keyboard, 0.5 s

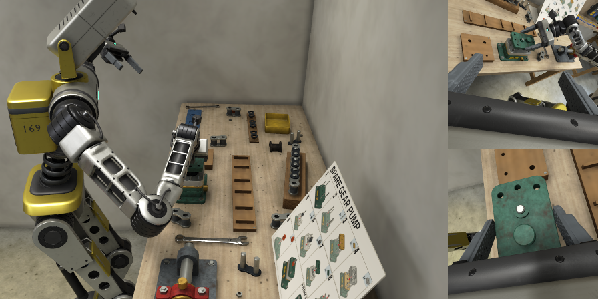R -93 703 1269, 0 72 69, 100 1 -1, 81. L -327 477 1510, 69 47 -54, -40 -37 -84, 110. Base. Camera 826, 1 47 88, 100 -2 0

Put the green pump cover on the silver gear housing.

R> f12 x10
